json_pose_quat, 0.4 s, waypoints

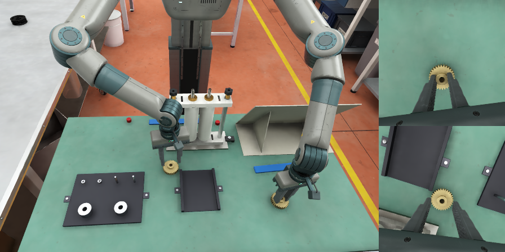R 582 -119 818, 0 0 -100, 17 -98 0, 52. L 742 281 787, 0 -1 -100, 18 -98 1, 26. Base. Camera 1111 -111 1602, -67 7 -74, 7 100 4
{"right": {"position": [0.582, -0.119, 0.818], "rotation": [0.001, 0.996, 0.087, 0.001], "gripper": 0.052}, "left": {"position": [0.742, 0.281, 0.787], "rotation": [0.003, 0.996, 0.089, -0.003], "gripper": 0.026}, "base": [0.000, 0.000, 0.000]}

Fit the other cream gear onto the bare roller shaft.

{"left": {"position": [0.742, 0.281, 0.811], "gripper": 0.000}}
